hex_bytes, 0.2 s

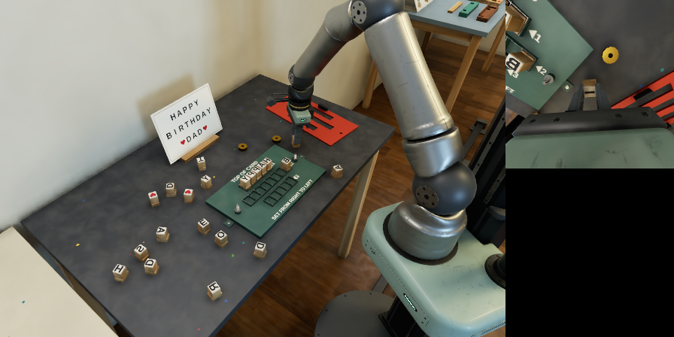R 141 755 975, 0 100 0, -17 0 99, 21. Base. Camera 786, 0 68 74, 100 0 0

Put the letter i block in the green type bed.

90E64D62E7FB801595FFF800800800
